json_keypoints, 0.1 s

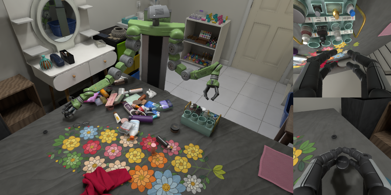R 710 -644 79, 57 -65 -50, -76 -66 0, 0, tips 18 -6 146, 18 7 146, -18 25 147, -18 -24 146. L 532 495 253, 69 -13 -71, 40 88 24, 24, tips 18 20 147, 18 -20 147, -18 -20 147, -18 20 147. Base. Camera 1760 131 1163, -78 -8 -62, -13 99 3
{"right": {"points": [642.0, -565.5, 138.8, 717.7, -637.4, 79.0, 702.6, -650.6, 79.0], "thumb": [18.2, -5.9, 145.8], "index": [18.4, 7.3, 146.0], "middle": [-18.4, 24.6, 146.7], "ring": [-18.4, -24.1, 146.5]}, "left": {"points": [449.0, 510.0, 337.8, 541.3, 514.4, 258.1, 523.5, 475.6, 247.5], "thumb": [18.3, 19.9, 146.6], "index": [18.4, -20.1, 146.9], "middle": [-18.4, -19.8, 146.6], "ring": [-18.4, 19.9, 146.7]}, "base": [0.0, 0.0, 0.000]}

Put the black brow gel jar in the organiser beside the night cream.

{"right": {"points": [641.4, -565.7, 153.1, 717.0, -637.7, 93.1, 701.9, -650.8, 93.2], "thumb": [18.2, -3.7, 144.9], "index": [18.4, 3.4, 144.2], "middle": [-18.4, 19.5, 145.7], "ring": [-18.4, -19.4, 145.4]}, "left": {"points": [449.0, 510.2, 337.6, 541.3, 514.6, 258.0, 523.5, 475.6, 247.4], "thumb": [18.3, 20.1, 146.7], "index": [18.4, -20.0, 147.0], "middle": [-18.4, -19.4, 146.5], "ring": [-18.4, 20.2, 146.7]}, "base": [0.0, 0.1, 0.000]}
